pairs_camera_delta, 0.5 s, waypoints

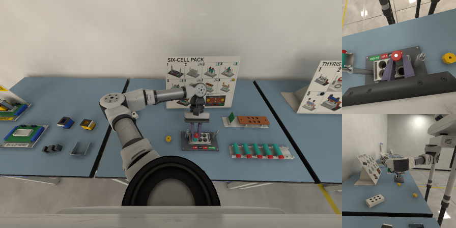R 122 110 583, -1 99 14, -100 -1 0, 20. Base. Head 0 53. Camera 1411, 0 -60 -80

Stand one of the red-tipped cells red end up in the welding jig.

position x=-1 y=+1 z=+1 rotation rx=-0.1 ry=-0.1 rz=+0.1 grip=+12 | base forward=+0 left=+0 turn_left=+0.0 | head pan=+0.0 tilt=-0.1
